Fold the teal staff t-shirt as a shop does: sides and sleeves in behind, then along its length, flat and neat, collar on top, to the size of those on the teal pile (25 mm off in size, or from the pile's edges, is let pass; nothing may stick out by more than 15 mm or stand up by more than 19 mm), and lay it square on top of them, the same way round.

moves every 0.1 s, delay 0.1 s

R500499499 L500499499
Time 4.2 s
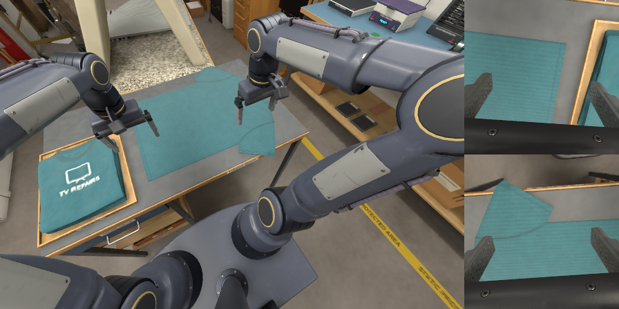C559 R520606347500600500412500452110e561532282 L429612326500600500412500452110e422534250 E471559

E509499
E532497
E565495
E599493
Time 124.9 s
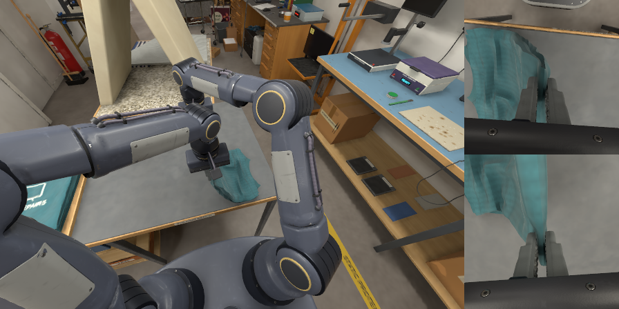C552 R471623374502600501404502474008e526553319 L485623321502600501404502474009e438535265 E485552

R503483500 L503483500
R504483500 L504483500
R503483499 L504483499500500501500
R503484499500500501500 L503484499
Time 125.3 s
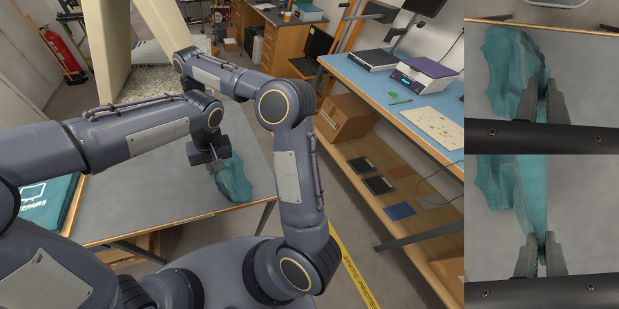C552 R472615375501600500404501474008e526552319 L487615322502600500403502474009e438534263 E485552

R503485500 L502486500
R503487500 L503487500
R502489500 L503489500500500501500
R502490499 L502491499
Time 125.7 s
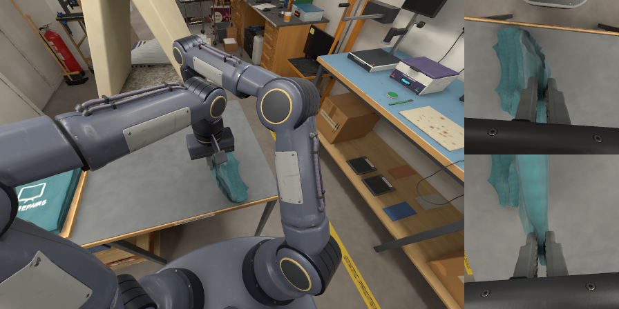C552 R473609375501600500404500474008e527552318 L488609322501600500403501474009e439534263 E485552

R502491499500500501500 L501492499
R501493499 L501494499
R501495499 L501495499
hold
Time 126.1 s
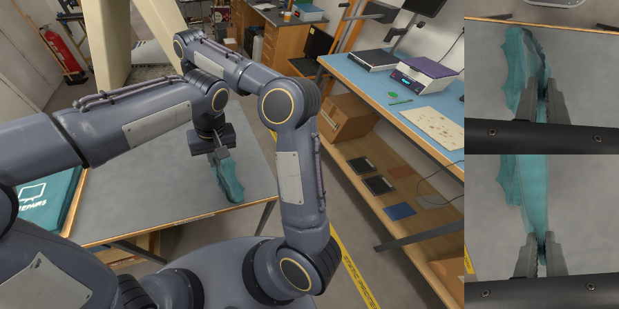C552 R474606375500600500404500474008e527551317 L489606322500600500403500474009e439534263 E485552

R500499499
hold
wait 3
R499499498
hold
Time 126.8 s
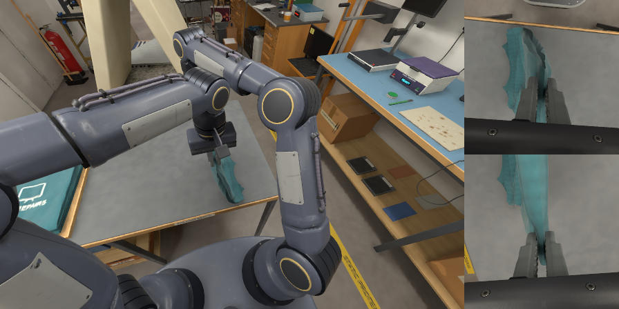C552 R474605375500600500404500473008e527551317 L489606322500600500403500474009e439534262 E485552

hold
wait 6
L499498499
R500494499e500496502 L499494499e499495501
R500485499e500488502 L500486498e500487501
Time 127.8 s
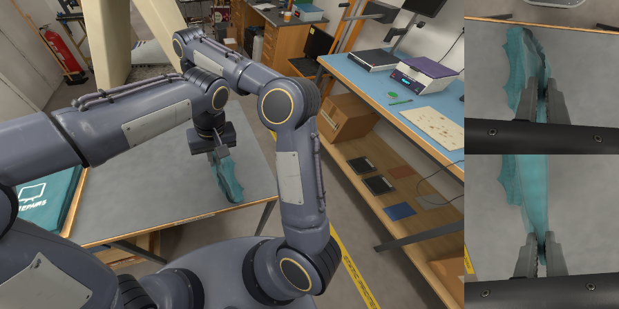C552 R474605375500600500404500473008e527551317 L488605322500600500403500474009e439534262 E485552

R500478499e500481501 L501478498e500481501
R501473499e499479501 L501473498e500479501
R500473499e498480500 L500473499e501479501
R500476499e499480501 L500477499e501479501
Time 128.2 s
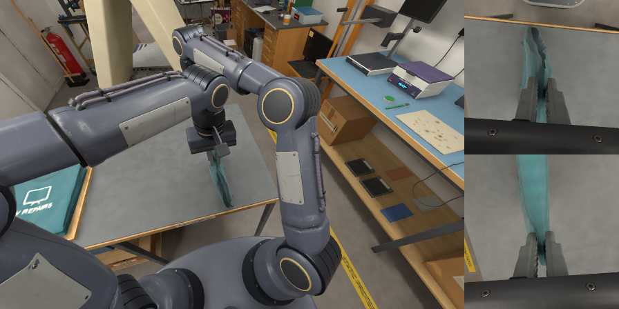C552 R474604375500600500404500473008e527552318 L489604322500600500404500474009e439535262 E485552

R500480499e499480501 L500480499e501480501
R501479499e499480501 L500479499e501480501
R500479499e500480501 L500479499e501480501
R500483498e501480501 L500483498e500480502
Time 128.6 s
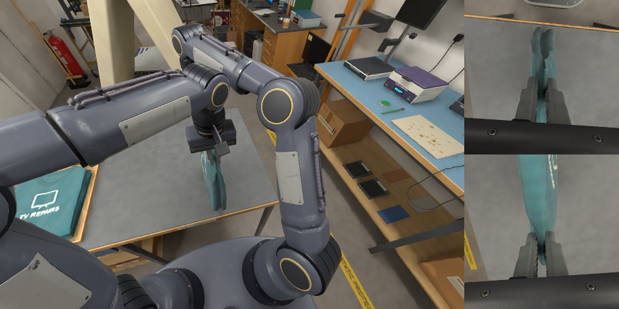C552 R474603375500600500404500473008e527552317 L489603322500600500403500474009e439535262 E485552

R500490498e501485502 L500490499e501485502
R500496499
hold
hold
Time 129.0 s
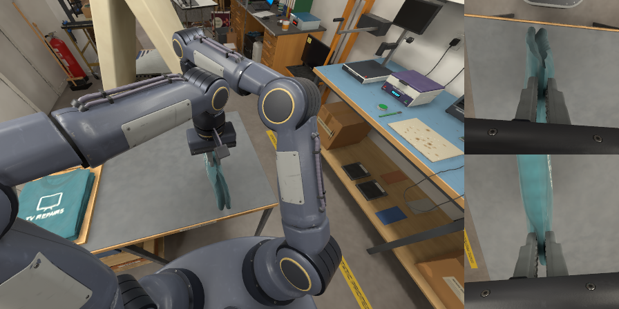C552 R474605375500600500404500473008e528551318 L488606322500600500403500474009e439534262 E485552

hold
hold
hold
hold
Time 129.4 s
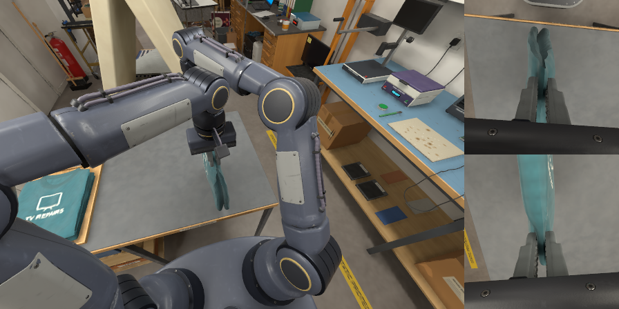C552 R474605375500600500404500473008e528551318 L488605322500600500403500474009e439534262 E485552

hold
hold
hold
hold
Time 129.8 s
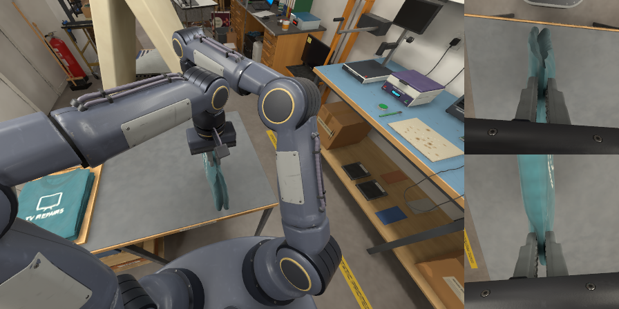C552 R474605375500600500404500473008e528551318 L488605322500600500403500474009e439534262 E485552

hold
hold
hold
hold
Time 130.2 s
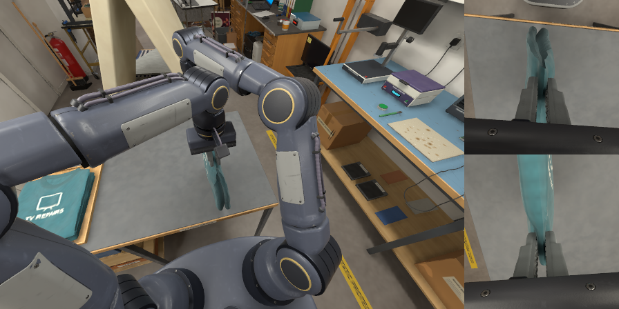C552 R474605375500600500404500473008e528551318 L488605322500600500403500474009e439534262 E485552

hold
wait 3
R501499499500501500500
R501499500 L499499499
R501499500500502501500 L497499499499501501500
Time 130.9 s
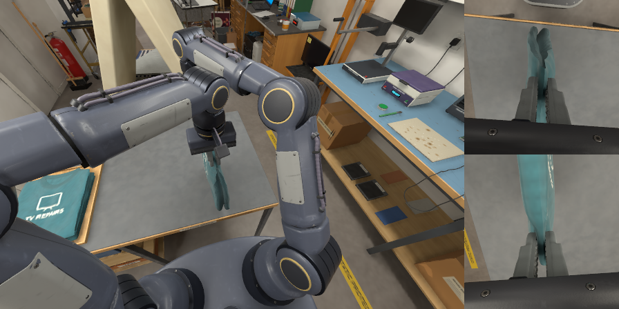C552 R474605375500600500403500474008e528551318 L488605322500600500403500474009e439534262 E485552

R501499501500502501500 L497499499499502501500
R502498501500502501500 L497499500500503501500
R502499501500503501500 L496499500500503501500
R502499502500504501500 L496499500500503501500
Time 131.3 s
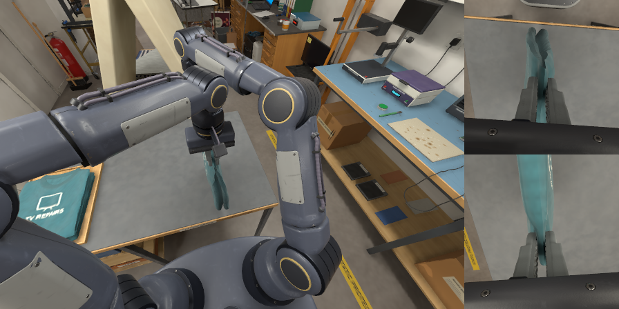C552 R474605376499600500403499476008e528551318 L487605323499600499403499476009e439534263 E485552

R502499503500504501500 L496499501500504501500
R502498503500504502500 L495498502500504501500
R501498503500504502500 L494498502500504502500
R502498504500504502500 L493499502500504502500
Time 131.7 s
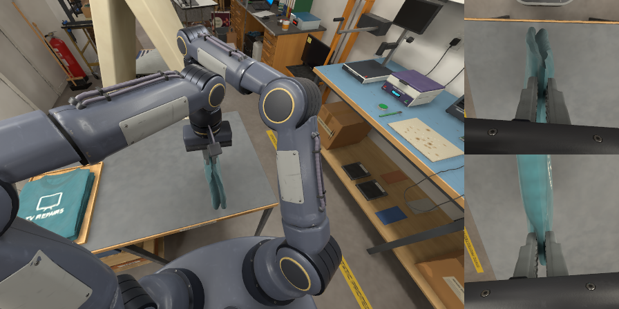C552 R475605377497600500402497482008e528552318 L485605323498600499402498482009e439534263 E485552

R502499504500505502500 L493499503500505502500
R502498505500506502500 L492499504500506502500
R502498505500506502500 L492498504500506503500
R502498506500506503500 L491498505500506503500
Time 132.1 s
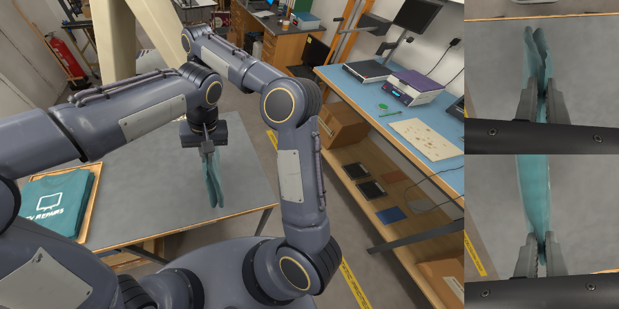C552 R476605380495600500401495489008e529552319 L482605325495600499401495489009e438534264 E485552

R503498507500506503500 L491498506500506503500
R503498507500507503500 L490499506500506503500
R503498507500508503500 L490498507500507503500
R502498508500507503500 L489498508500508503500
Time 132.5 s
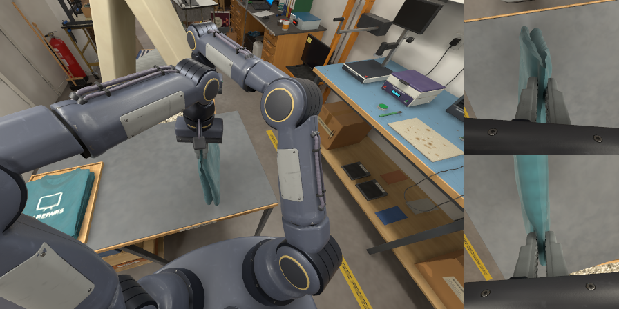C552 R477604383491600500400491498008e530553320 L478604328490600500400490498009e438535265 E485552

R503498508500507504500 L489498509500508504500
R503498509500508504500 L488498509500507504500
R503498508501508504500 L488498510501507504500
R502498508501508503500 L489498510501508503500
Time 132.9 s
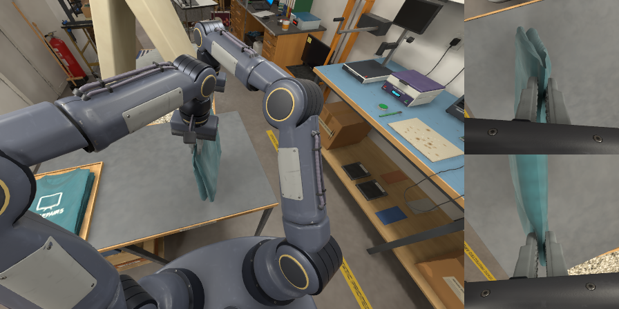C552 R478604387486599501401486509008e531554322 L473604332485599501401485509009e438536267 E485552

R502498508501508503500 L489498510501508503500
R502498509501508504500 L488498511501508504500
R502498508501508504500 L488498511501507504500
R502497508501508504500 L488498512501507504500
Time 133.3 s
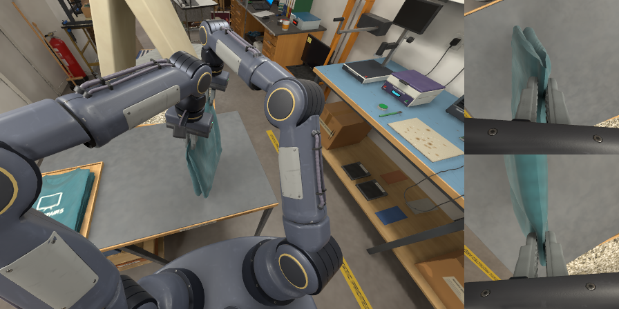C552 R479603391481598504404481520008e532555323 L468603337481598504404480520009e438536269 E485552

R502498508501507504500 L488499512501508504500
R502498508501507503500 L489499512501508503500
R502498508501508503500 L489498512501508503500
R502498508501508504500 L488498512502507504500
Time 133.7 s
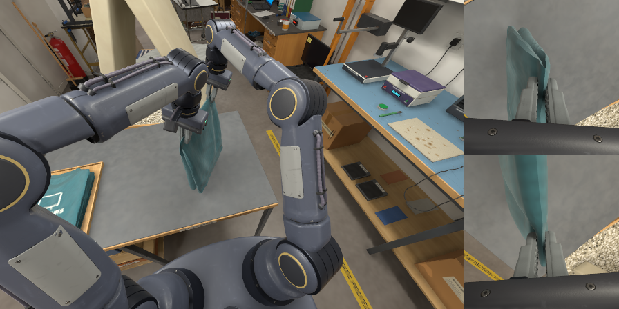C552 R480603395477597508408475530008e533555323 L463603343476597507408475530009e438537271 E485552

R502498508502508504500 L488498513502507504500
R501498507502508504500 L489498513502507504500
R501498507502508503500 L488498514502508504500
R502498508502508503500 L488498514502508503500
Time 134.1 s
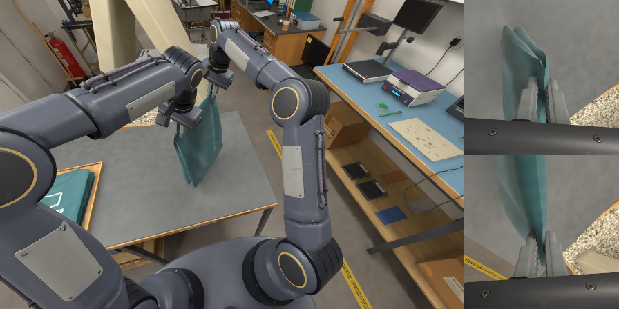C552 R480602399472595513413470540008e535555323 L458602349472595512413470539009e437538273 E485552

R501497508502508504500 L488498515502508503500
R501497508502507504500 L489498515502508504500
R501498508502508503500 L489498515502508504500
R501499507502508503500 L489498515502507503500
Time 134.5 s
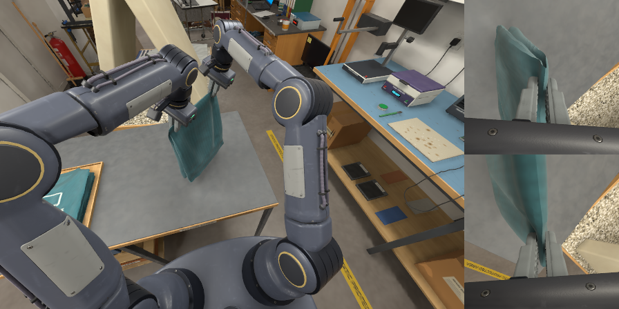C552 R481602403470593518420464548008e536555323 L453602356469593518420464548008e437539275 E485552

R500498507502508504500 L488498515503507503500
R500498507503507504500 L489498515503507503500
R500498507503507503500 L489498515502508503500
R501497507503508503500 L489498516503508504500
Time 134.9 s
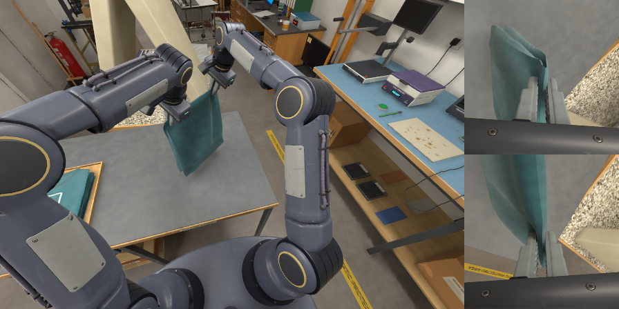C552 R481602407467591525428459555008e537554322 L448602363467591525427459555008e436540277 E485552

R500497507503508503500 L489498517503507503500
R500497507503508503500 L489498517503507503500
R499498508503508503500 L490498517503508503500
R499498507503508503500 L490498517503508503500
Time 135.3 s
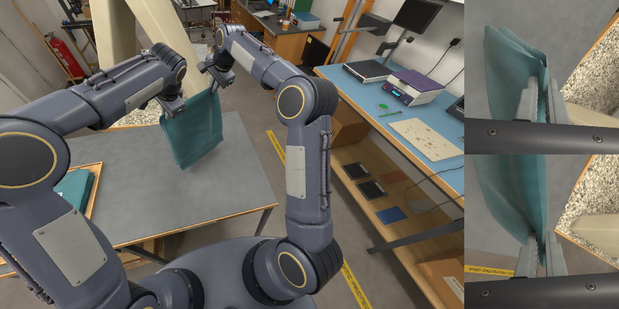C552 R481601410467589532436454561008e537553321 L443601371466589531435454561008e435542279 E485552

R500498507503507503500 L490498517504508503500
R499498507503507503500 L490497518504508503500
R499498507503508503500 L490497518503507503500
R498498507504508503500 L489498518503507503500
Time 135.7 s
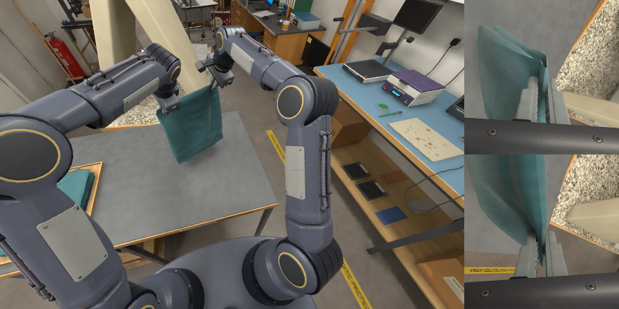C552 R481600414467586539445449566008e536553321 L439601379467586540445448566008e434543281 E485552

R499498507504508503500 L490499518504508502500
R499498506504508502500 L490498518504508502500
R499497506503508502500 L491497519504508503500
R497498506503507502500 L492498519504507503500
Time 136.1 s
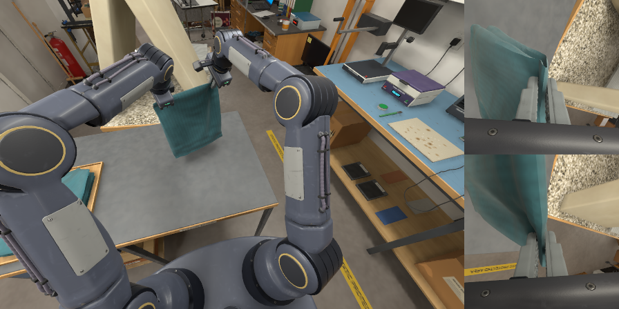C552 R481600418469582548455443569008e535552320 L435600387469583547454444569008e432545284 E485552

R498498507504507502500 L492499518504507502500
R498498506504507502500 L492498517504507501500
R498497505504507502500 L492498516504507502500
R498498505503506502500 L493498515503506502500
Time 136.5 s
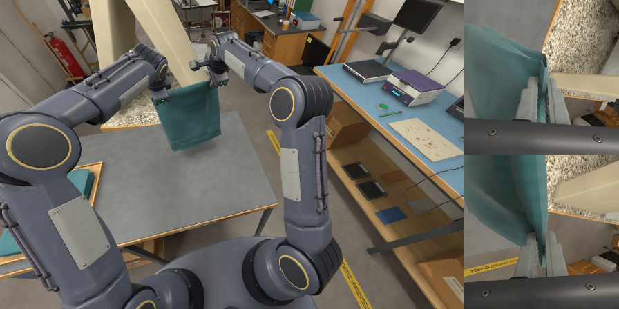C552 R479600421472579555463439570008e532551319 L431600396472579554463439570008e430548287 E485552

R499498505503506502500 L493498514503506501500
R498498505503506502500 L494497514503506501500
R498498504503505501500 L494498512503505501500
R498498504503505501500 L495498512503504501500
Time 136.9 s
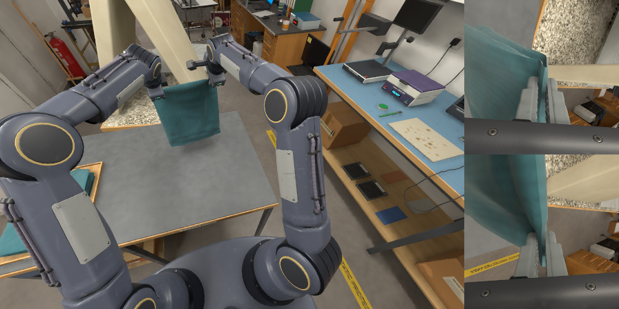C552 R479599423475576560471435570007e530551318 L428599403475576560471435570008e428551290 E485552

R499498503502505501500 L496498511503504501500
R499499503502504501500 L496498510503504501500
R499498503502504501500 L497499509502504501500
R499498502502504501500 L497498508502504501500
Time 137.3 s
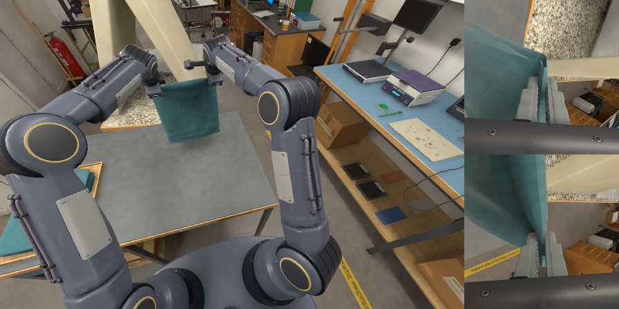C552 R478599426478574564477432570007e527552318 L426599408478573564476432569008e426553292 E485552

R499498501502503501500 L497498507502503501500
R499499501502502500500 L497498506502502500500
R500499501502502500500 L499499505502502500500
R499499501501502501500 L499499504501502501500
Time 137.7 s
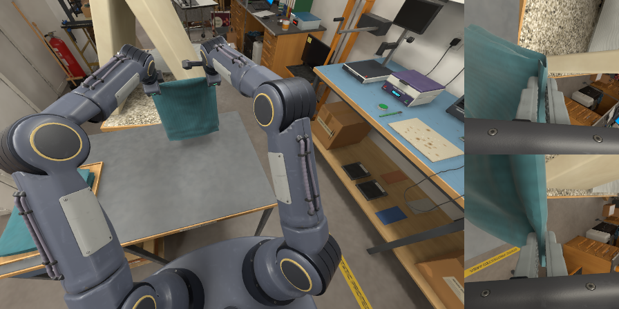C552 R477599427481572567480430569007e525552318 L424599412480572567480430569008e425555294 E485552

R499499500501502501500 L499498503501502501500
hold
hold
hold
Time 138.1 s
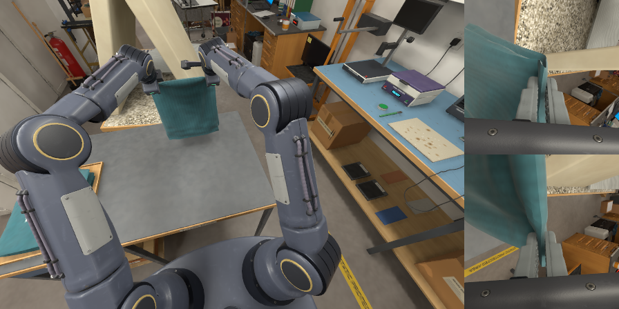C552 R477599428482571568482429568007e524553317 L424599414482571568482429568008e425556295 E485552

hold
hold
hold
hold
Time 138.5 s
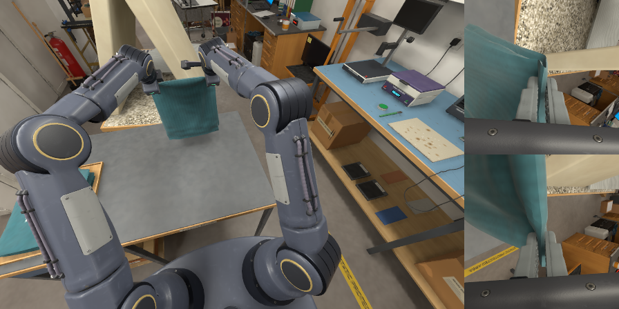C552 R477599428482571568482429568007e524552317 L424599413482571568482429568008e425556295 E485552

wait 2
E511498
E533495
E555493
E560492
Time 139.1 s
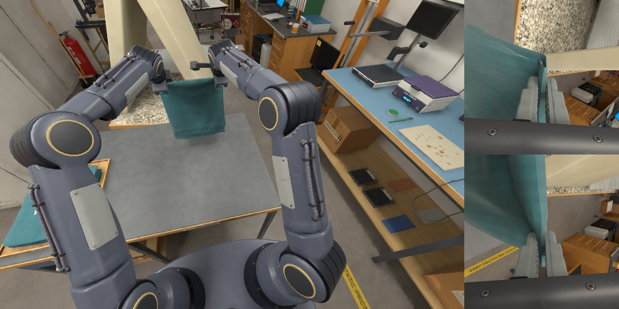C552 R491599429487571570487429569007e530553315 L437599418486571569487429569008e430556300 E489551

E544494
hold
hold
hold
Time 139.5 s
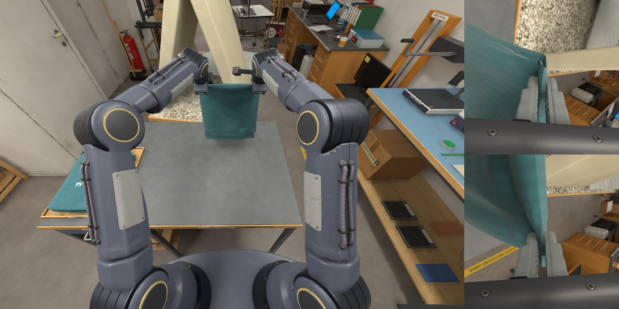C550 R527599427500571571500429571007e545553308 L473599426499571571499429571008e444557312 E500550

hold
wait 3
B500503500
B500509500
B500517500
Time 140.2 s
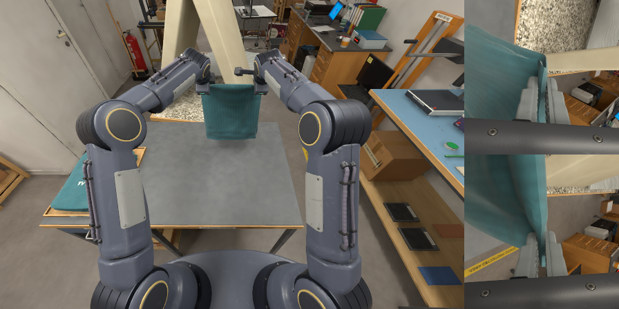C550 R528600427500571571500429571007e545553308 L473599427500571571500429571008e444557312 E500550

B500524501
B499530501
B499536501
B499541501
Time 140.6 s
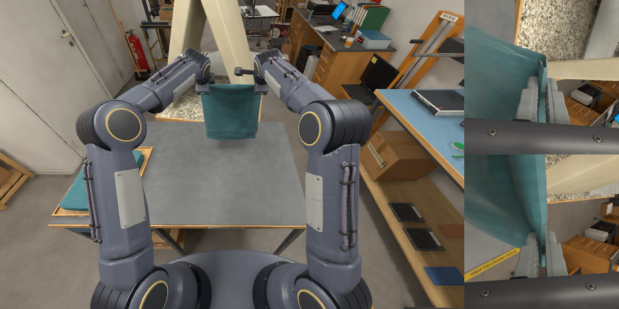C550 R528600427500571571500429571007e547553308 L473600427500571571500429571008e446557312 E500550

B500547501
B499552501
B499557501
B499561501
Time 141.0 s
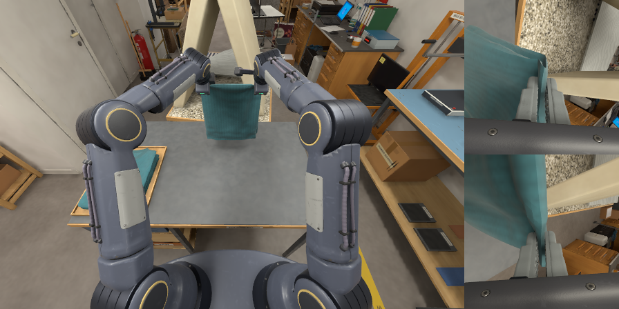C550 R528600427500571571500429571007e548553308 L473600427500571571500429571008e447557312 E500550

B499564502
L499500499 B499568502
B499569502
B499571502
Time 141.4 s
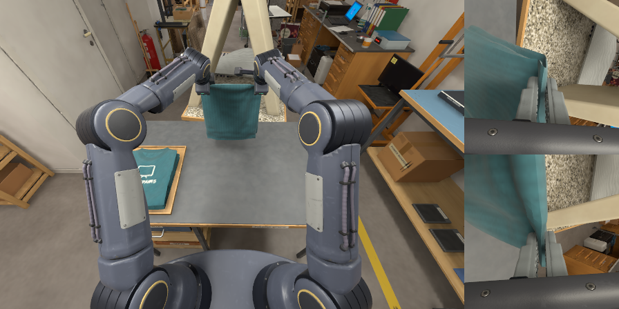C550 R528599427500571571500429571007e549553308 L474600427500571571500429571008e448557312 E500550

B499575502
B499574501
B499574502
B499574502
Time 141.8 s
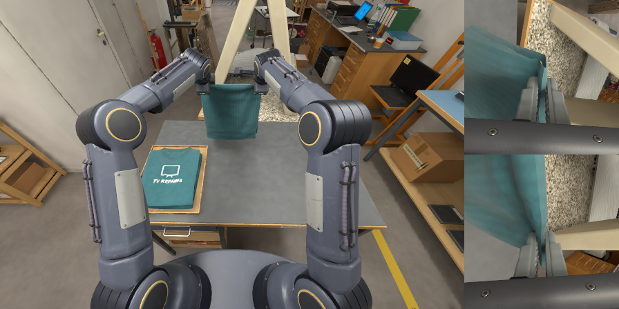C550 R528599427500571571500429571007e549553308 L473600427500571571500429571008e448557312 E500550

B499571502
B498571501
B498566501
B499563502
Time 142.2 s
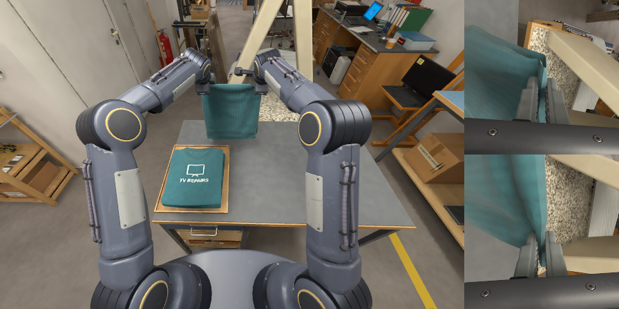C550 R528600427500571571500429571007e549553308 L474600427500571571500429571008e448557312 E500550

B500559502
B500555501
B499551501
B499545501
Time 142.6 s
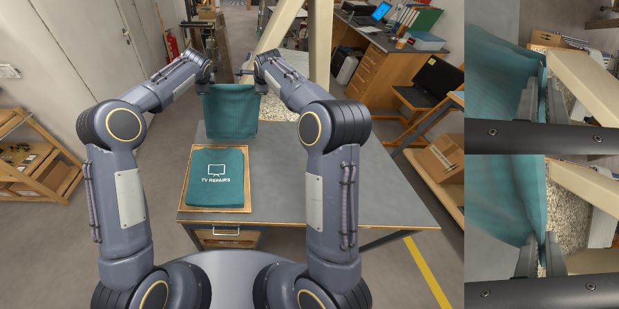C550 R528600427500571571500429571007e548553308 L474600427500571571500429571008e447557312 E500550

B499540501
B499533501
B500527501
B500521500
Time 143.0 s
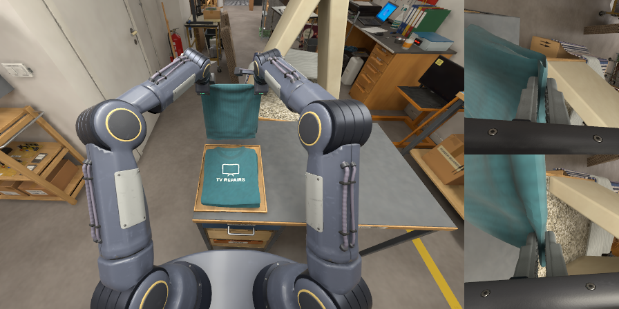C550 R528599427500571571500429571007e547553308 L474600427500571571500429571008e446557312 E500550

B500514500
B500507500
hold
hold
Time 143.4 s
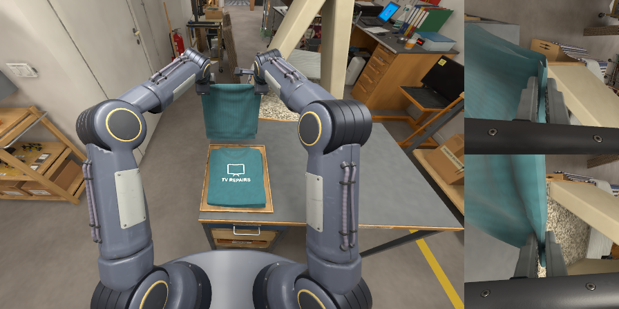C550 R528599427500571571500429571007e546553308 L474600427500571571500429571008e445557312 E500550

hold
hold
hold
hold
